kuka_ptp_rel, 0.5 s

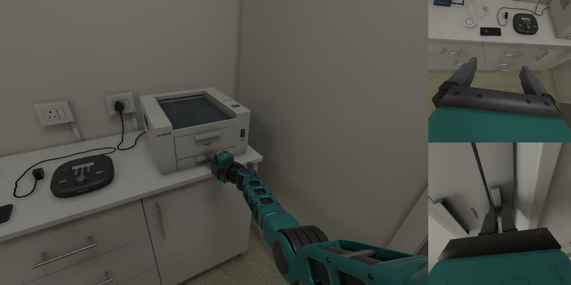R joints 39 8 13 40 -94 23 -2, 732 -316 44, 97 15 -17, -17 -2 -98, 14. L joints -8 52 40 139 -116 87 13, 392 369 276, 78 -10 -62, -14 -99 -3, 94. Torso joints 135. Camera 122 -39 504, 78 -38 -50, -44 -90 0

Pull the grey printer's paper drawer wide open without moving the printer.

R: PTP_REL {A1 -8.59, A2 0.78, A3 -2.70, A4 13.62, A5 -8.66, A6 -0.36, A7 14.33}
R: GRIP(0.0)
L: PTP_REL {A1 0.01, A2 0.01, A3 0.05, A4 0.03, A5 0.04, A6 0.04, A7 0.02}
